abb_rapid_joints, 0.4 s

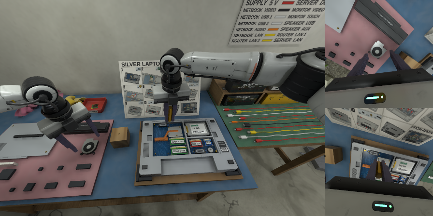R joints 96 14 -99 81 -83 84 -123, 493 -33 929, 0 -1 -100, 15 -99 1, 17. L joints 95 68 -103 114 -92 81 -85, 404 318 890, 0 0 -100, 75 -67 0, 82. Torso joints 364. Base. Head 0 45. Camera 150 0 1335, 71 0 -71, 0 -100 0
T_ROB_R: MoveAbsJ [95.9,13.7,-98.6,80.7,-83.4,84.2,-122.6], vmax, fine, tool0;
T_ROB_R: g_MoveTo 16.9;
T_ROB_L: MoveAbsJ [94.7,67.7,-103.2,114.5,-92.2,81.0,-85.0], vmax, fine, tool0;
T_ROB_L: g_MoveTo 82.2;
Set_torso [363.5];
Set_base [0.0,0.0,0.0];
Set_head [-0.1,45.0];

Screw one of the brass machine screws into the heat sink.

T_ROB_R: MoveAbsJ [97.0,13.9,-101.3,81.0,-81.8,81.8,-67.9], vmax, fine, tool0;
T_ROB_R: g_MoveTo 0.0;
T_ROB_L: MoveAbsJ [94.6,67.5,-103.3,114.2,-92.2,81.0,-85.0], vmax, fine, tool0;
